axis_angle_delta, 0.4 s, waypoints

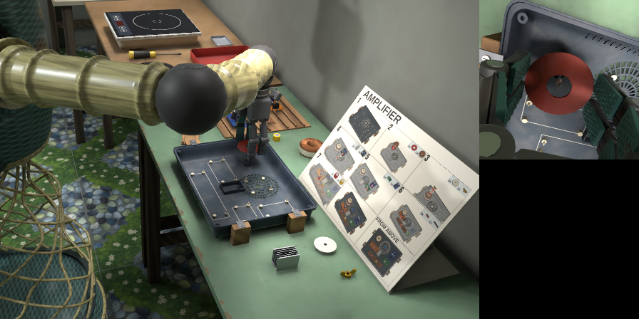R 703 -130 74, -1 0 -100, 17 -98 0, 68. Base. Camera 366 -1292 822, 22 80 -55, 98 -21 8

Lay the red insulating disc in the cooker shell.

position: -0.2 -0.2 -1.9; rotation: 1.00 0.08 0.00 0.5; gripper: 6.5
base: 0.0 0.0 0.0
